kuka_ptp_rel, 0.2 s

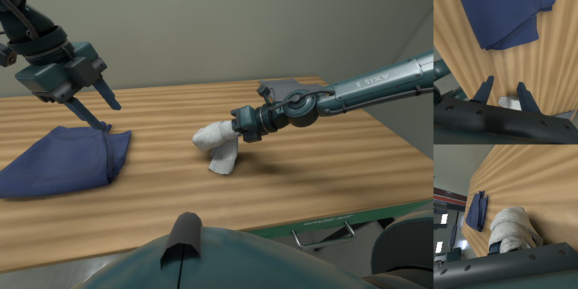R joints -53 134 37 124 -18 0 -11, 449 -72 887, 38 75 -54, 36 -66 -66, 3. L joints 117 50 -95 107 -69 89 124, 434 179 986, 10 -15 -98, 90 -41 15, 50. Torso joints 263. Base. Head -9 46. Camera 109 -12 1192, 69 -11 -72, -15 -99 0

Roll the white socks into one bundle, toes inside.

R: PTP_REL {A1 0.20, A2 0.28, A3 -0.32, A4 -0.67, A5 3.86, A6 -0.11, A7 3.83}
R: GRIP(0.5)
